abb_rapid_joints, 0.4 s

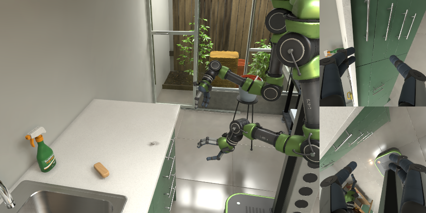R joints 17 -10 118 56 -91 111, 442 -194 214, 15 27 -95, -44 -84 -30, 75, tips 0 -46 145, 12 45 146, -12 45 147. L joints -37 -29 112 -13 -68 40, 387 108 113, 86 0 -50, -50 0 -86, 79, tips 0 49 145, 12 -48 147, -12 -48 147. Torso joints 735. Base. Camera 331 1169 994, 22 -84 -50, -97 -23 -5
T_ROB_R: MoveAbsJ [17.3,-9.6,118.0,56.2,-91.1,111.0], vmax, fine, tool0;
T_ROB_R: g_MoveTo 74.6;
T_ROB_R: Set_thumb [0.0,-46.5,145.4];
T_ROB_R: Set_index [11.5,45.2,146.5];
T_ROB_R: Set_middle [-11.5,45.2,146.9];
T_ROB_L: MoveAbsJ [-37.2,-28.9,112.5,-12.8,-68.2,40.3], vmax, fine, tool0;
T_ROB_L: g_MoveTo 79.4;
T_ROB_L: Set_thumb [0.0,48.8,145.0];
T_ROB_L: Set_index [11.5,-47.7,146.6];
T_ROB_L: Set_middle [-11.5,-47.7,146.7];
Set_torso [735.3];
Set_base [0.0,0.0,0.0];

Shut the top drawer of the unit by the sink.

Stop;
